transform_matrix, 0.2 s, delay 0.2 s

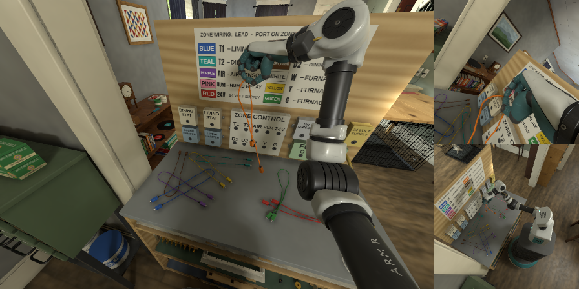R 568 -27 1349, 34 41 -85, 49 69 53, 0, tips 17 37 108, 20 49 108, 7 45 63, -10 43 56, -22 41 51. Base. Head 6 34. Camera 101 6 1457, 80 8 -60, 10 -100 -1
matrix: -0.802 0.492 0.338 0.568 0.596 0.692 0.408 -0.027 -0.033 0.529 -0.848 1.349; gripper: 0.000; thumb: 0.017 0.037 0.108; index: 0.020 0.049 0.108; middle: 0.007 0.045 0.063; ring: -0.010 0.043 0.056; little: -0.022 0.041 0.051
base: 0.000 0.000 0.000
head: 0.100 0.600

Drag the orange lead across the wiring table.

matrix: -0.887 0.372 0.272 0.490 0.459 0.764 0.453 0.024 -0.040 0.527 -0.849 1.291; thumb: 0.020 0.058 0.093; index: 0.024 0.031 0.092; middle: 0.007 0.044 0.063
